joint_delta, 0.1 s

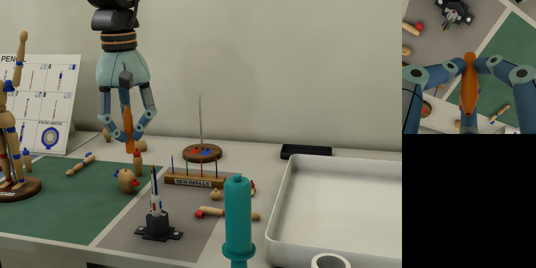R joints 4 -5 118 1 55 -112, 347 -25 958, 1 0 -100, -30 95 0, 10, tips 0 -12 146, 12 7 146, -11 6 145. Torso joints 160. Base. Camera -174 -542 1202, 78 54 -33, 56 -83 -4

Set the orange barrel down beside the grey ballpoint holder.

R475536488495476772498t500520489i477484483m523486483 B500500500
